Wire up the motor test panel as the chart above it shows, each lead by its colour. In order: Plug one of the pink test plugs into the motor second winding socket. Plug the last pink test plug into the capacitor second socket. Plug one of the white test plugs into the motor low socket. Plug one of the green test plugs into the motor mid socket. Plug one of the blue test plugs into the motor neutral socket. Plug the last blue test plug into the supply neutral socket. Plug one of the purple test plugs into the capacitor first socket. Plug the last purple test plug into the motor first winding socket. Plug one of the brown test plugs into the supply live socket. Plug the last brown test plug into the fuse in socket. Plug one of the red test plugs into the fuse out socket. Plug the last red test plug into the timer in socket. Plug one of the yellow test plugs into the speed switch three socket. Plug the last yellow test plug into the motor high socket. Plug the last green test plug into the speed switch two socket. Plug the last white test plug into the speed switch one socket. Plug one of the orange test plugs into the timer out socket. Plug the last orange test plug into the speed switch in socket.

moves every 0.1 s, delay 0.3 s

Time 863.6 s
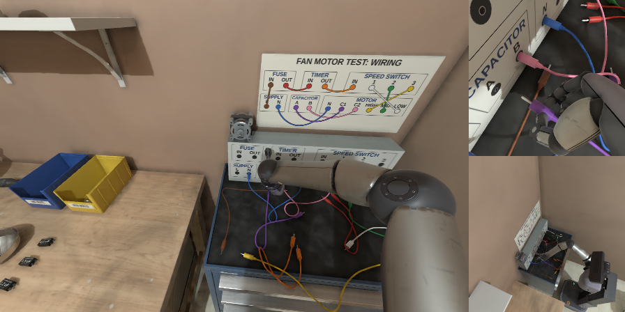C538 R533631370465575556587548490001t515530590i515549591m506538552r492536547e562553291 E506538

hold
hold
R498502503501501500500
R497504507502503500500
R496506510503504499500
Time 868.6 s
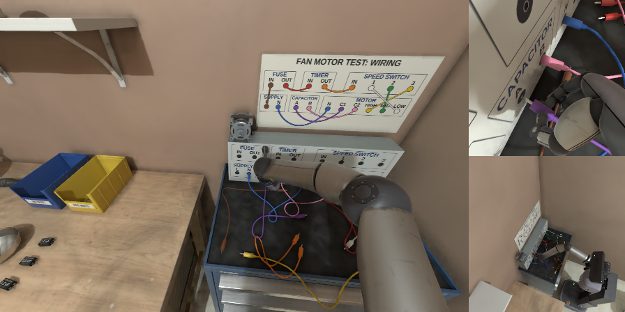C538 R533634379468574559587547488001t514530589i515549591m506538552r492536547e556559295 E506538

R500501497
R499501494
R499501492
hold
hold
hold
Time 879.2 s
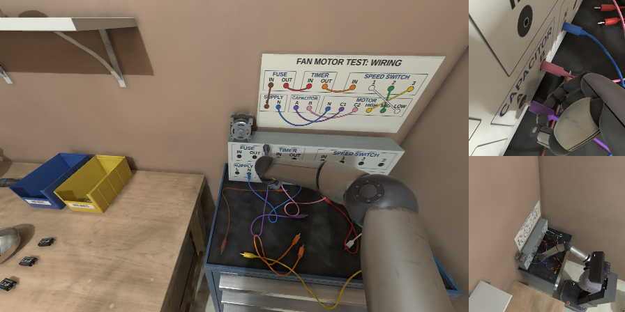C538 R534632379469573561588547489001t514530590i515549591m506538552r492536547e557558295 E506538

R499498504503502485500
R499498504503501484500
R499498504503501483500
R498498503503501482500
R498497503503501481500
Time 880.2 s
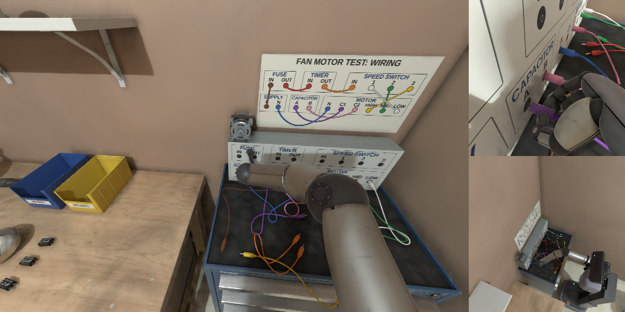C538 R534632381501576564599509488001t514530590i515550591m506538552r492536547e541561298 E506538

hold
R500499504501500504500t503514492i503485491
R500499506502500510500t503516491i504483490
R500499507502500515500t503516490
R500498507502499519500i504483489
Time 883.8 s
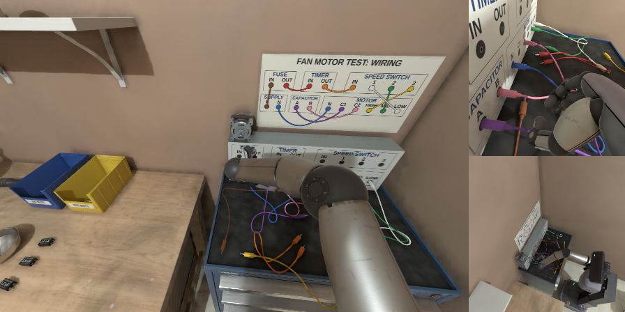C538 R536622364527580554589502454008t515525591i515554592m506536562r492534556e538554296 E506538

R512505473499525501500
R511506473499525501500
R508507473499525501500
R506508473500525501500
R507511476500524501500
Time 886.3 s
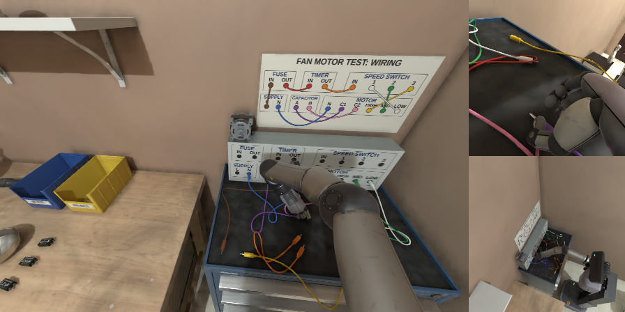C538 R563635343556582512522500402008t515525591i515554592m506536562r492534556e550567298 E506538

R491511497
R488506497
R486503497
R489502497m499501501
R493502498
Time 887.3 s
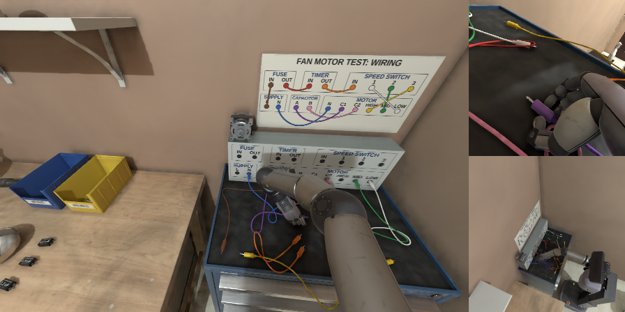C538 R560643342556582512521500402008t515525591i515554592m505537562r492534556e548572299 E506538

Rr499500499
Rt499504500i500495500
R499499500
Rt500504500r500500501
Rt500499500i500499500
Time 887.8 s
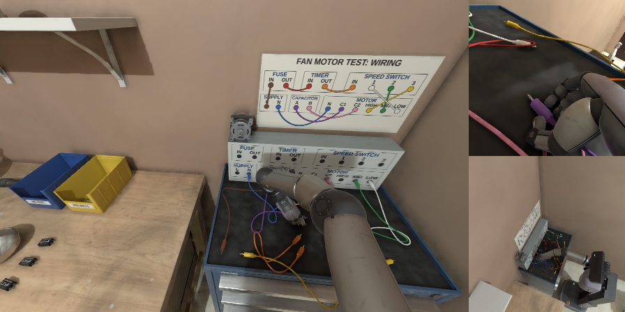C538 R560643342555582512521500402008t515525591i515554592m505537563r491534555e548572299 E506538

Rt500504498i501494497m500500498r501500499
Rt501509495i502489494m500500497r501500497
Rt502513493i503487492
Rt501509496i502491495m500500497r500500497
R499497499m500500497
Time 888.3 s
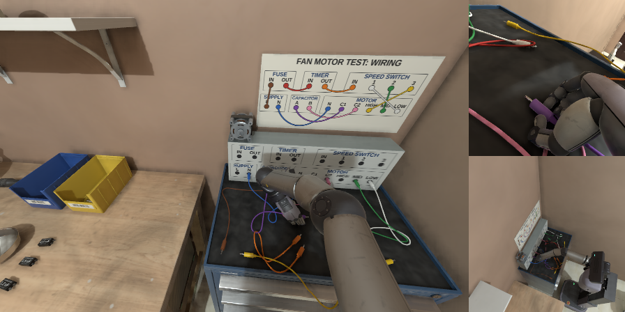C538 R560643342555582512521500402003t515528590i515549591m505537561r492534554e548573299 E506538

R499494499r500500498
R499489499t501505498i501494497m500500497r500500498
R499485499r500500498
R499481499m500500498r500500498
R499479499m500500498r500500498
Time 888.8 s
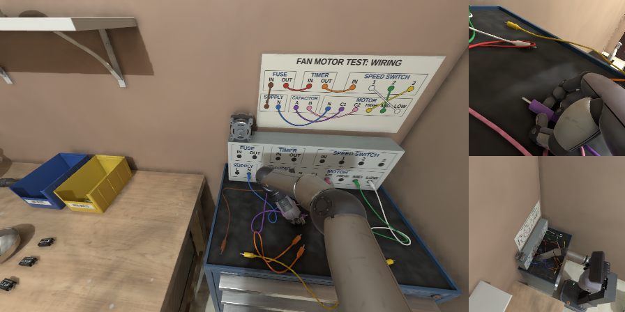C538 R560641342555582512521500402001t514529589i516549591m505537557r492534551e548572299 E506538

R499481499
hold
Rm500501499r500501499
hold
hold
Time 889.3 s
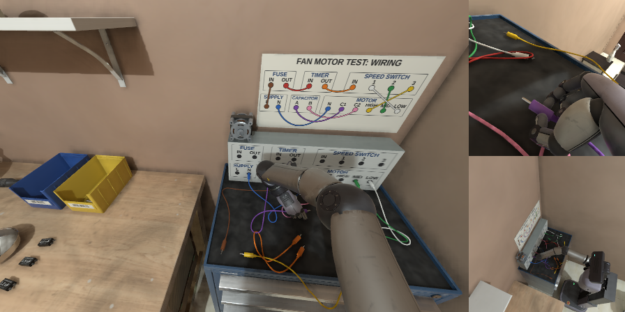C538 R560635342555582512521500402002t515528589i516549591m505537554r492534549e549567298 E506538

R503494496504494501500
R507489493508487502500r500501499
R510484491511481504500t501506498i501493497e526454482
R512483491512479505500t501507497i501492496
R512483492511478505500t501509496i501491495
R513483494510478506500t501510496i502490494
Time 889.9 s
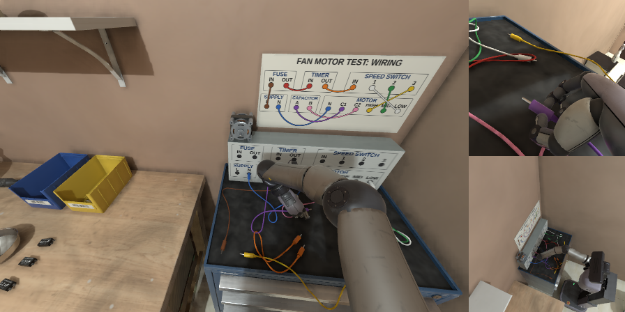C538 R561632341553582521530505405002t515528589i516549591m505538553r492535547e555558295 E506538

R515483497509478506500t501511495i502489493
R517482500508478507500t502512494i502487492
R519483503507478506500
R520485507506477506500t504508496i497492495m500500499
R519489511505476505500t504505498i498495497
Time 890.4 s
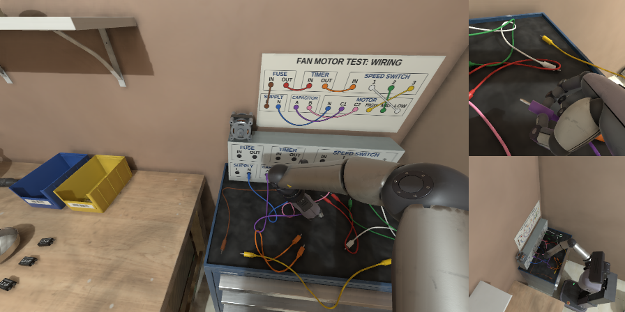C538 R567625341535580548557523421001t513529589i520548591m505538553r492536547e567543284 E506538

R518493514504476505500
R515498515503476505500
R513502517503476505500
R512506520503476505500
R511510525503476506500
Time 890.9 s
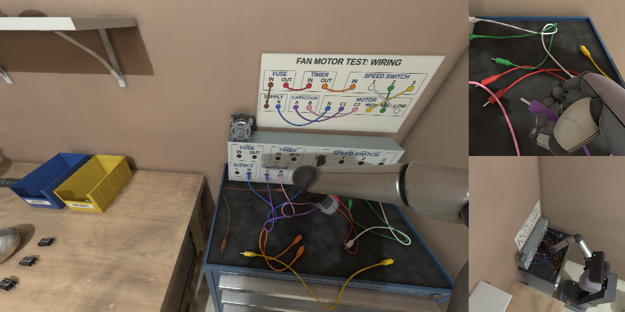C538 R573620344512578561575533443002t515529590i516548591m505538552r492536547e577540275 E506538

R509516531503477506500t501507497i501493497
R508520537502478507500t501509496i501492496
R506522537502482507500t501510496i501491495
R504520532502486506500t502511495i502490494
R502513521t502512494i503488493
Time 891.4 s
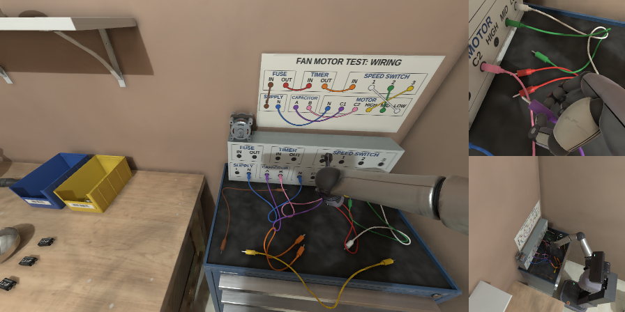C538 R578624354484575564587541473002t515528590i516548592m505538552r492536547e585545271 E506538

R500506510501496502500t502512494i502488492
Rt502510495i500489493
Rt501506497i501493496
Rt501505498i499494497
hold
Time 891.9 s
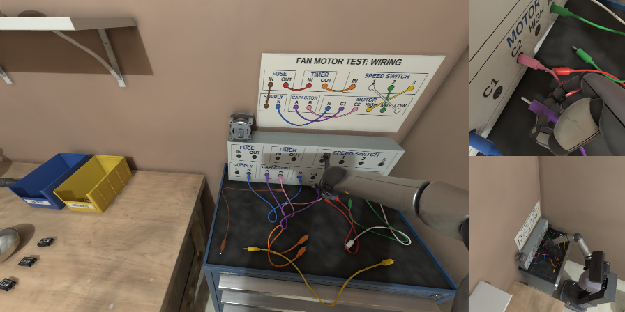C538 R579631365467573560587548490001t515529589i515548592m505538552r492536547e586554276 E506538

Rt502505498i501495497
hold
R499499500
R498502506500498500500
R498505514500495500500
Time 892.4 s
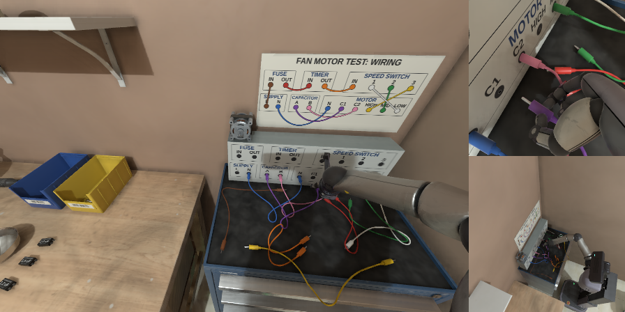C538 R579631366466572560587548491002t515529590i515548592m505538552r492536547e586554276 E506538

R498506517
R499503515t500506498i501493497
R500500511
R500499507
R500498504
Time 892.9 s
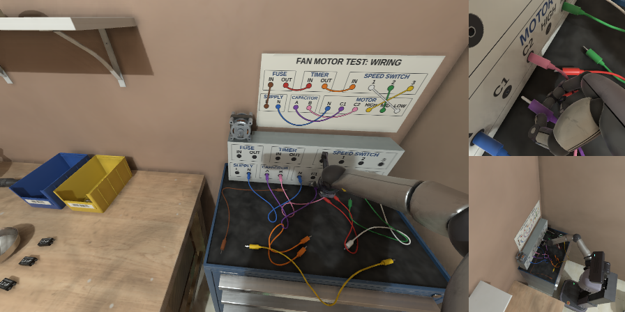C538 R579633370464572559587549494002t515528590i516549592m505538552r492536547e584557279 E506538

R499499502
R499498501
R499498501
R499497500
R499497500
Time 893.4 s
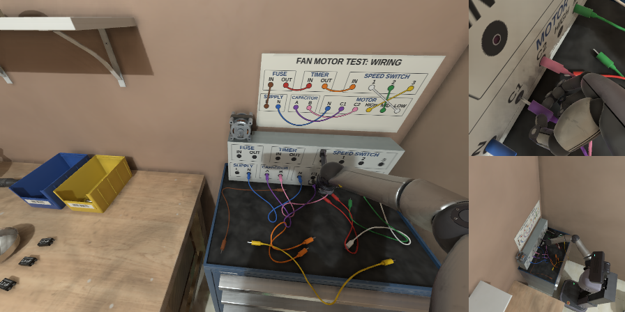C538 R580633373464572559587549494002t514528590i517548592m505538552r492536547e584558280 E506538

R499496500
R499496500
R499496500
R498496500
R498497501
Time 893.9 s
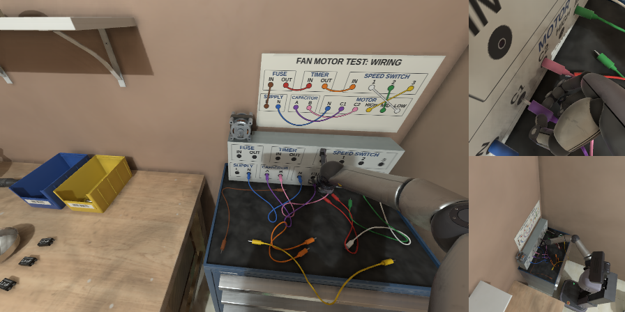C538 R580632373464572559587549494002t514528590i517548592m505538552r492536547e583558281 E506538

hold
R499499501
Rt501507497i500492495
Rt501506498
Ri501492495
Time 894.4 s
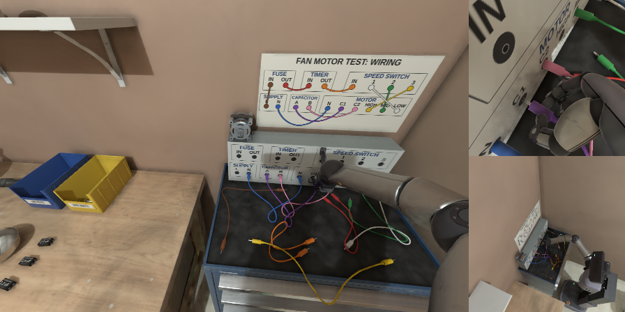C538 R579631374464572559587549494002t514529590i516549593m505538552r492536547e583558281 E506538

Rt501505498
Ri501493496
hold
R500500499
R500501500
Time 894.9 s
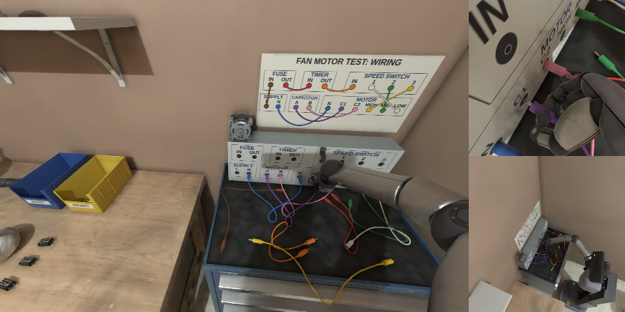C538 R579631374464572559587549494002t514529590i515548592m505538552r492536547e583558281 E506538

hold
R500500501
hold
R500499502501500498500
R499499502502501495500t502507497i502492495
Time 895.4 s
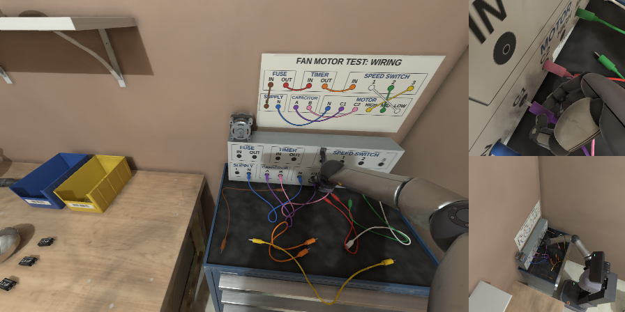C538 R580632374464572559587549494002t514529590i515548592m505538552r492536547e583558281 E506538

R499498503502502491500t502508496i502491494
R498498503502502487500t502510496i502490494
R498498504503502485500t502511495i502489493
R498498504503501483500t503512494i503488492
R498498504503501482500t503513494i503487492
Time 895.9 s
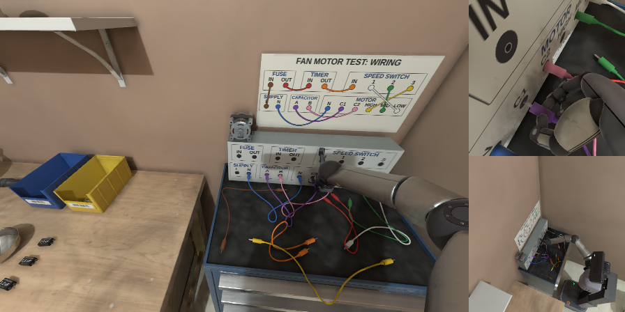C538 R580632375469573560590543494001t513529590i516548592m505538552r492536547e580557283 E506538

R498497505502501482500
R498497505501501482500
R498498505500500483500
R498499503499500486500
R498499503499499491500
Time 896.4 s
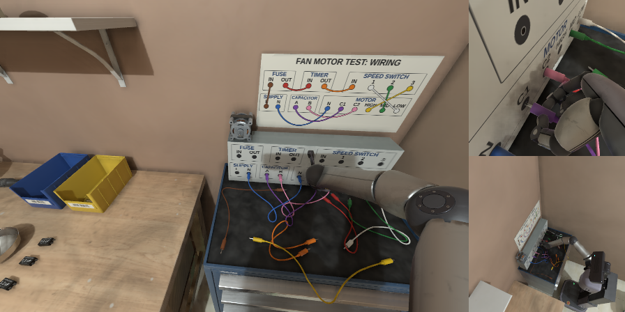C538 R581631376488577563598521493001t513529590i515548592m505538552r492536547e573555287 E506538

hold
hold
R499499503500500499500
hold
hold
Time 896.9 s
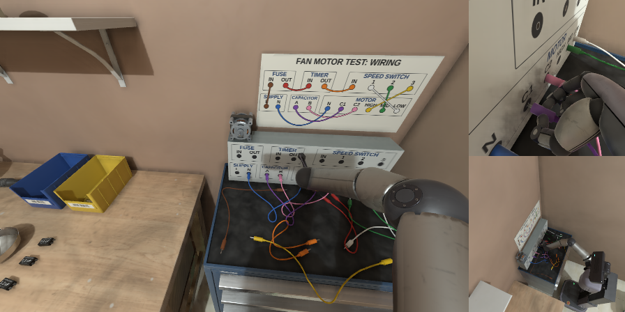C538 R581632376500578562600506493001t513529590i515548592m505538552r492536547e569555290 E506538

hold
hold
hold
hold
hold
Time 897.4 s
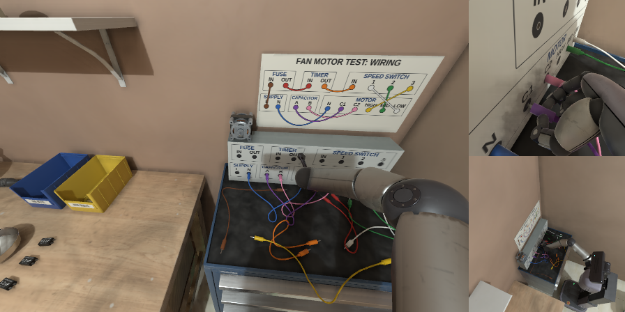C538 R581632376500578562600506492001t513529590i515548592m505538552r492536547e569555290 E506538

R498499505501499505500t504515493i503485490
R498499506501499510500t504516491i504483488
R499499507502499515500t504517491
R499499508502500519500
R499499509502500520500
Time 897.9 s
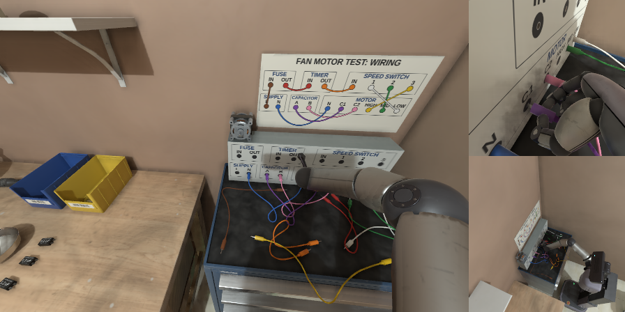C538 R581632376499578562600507493001t513529590i515548592m505538552r492536547e569555290 E506538

R498499509502500521500
R498499509502499521500
R498499509502499519500
R498499509501499507500
R497499509500499493500
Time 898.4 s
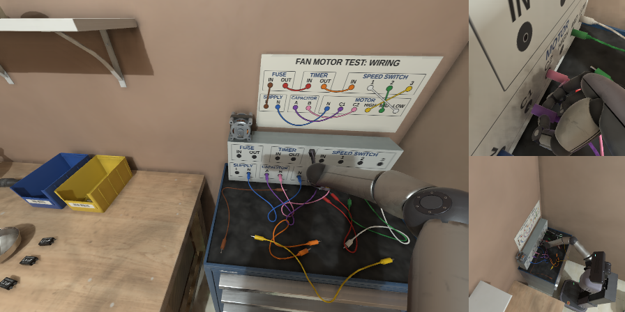C538 R581631377478574564594534492001t511530589i515548592m505538552r492536547e578557286 E506538

R497498509499499482500
R497498510499499478500
R497498510498499477500
R497498510498499478500
R497498509499499483500
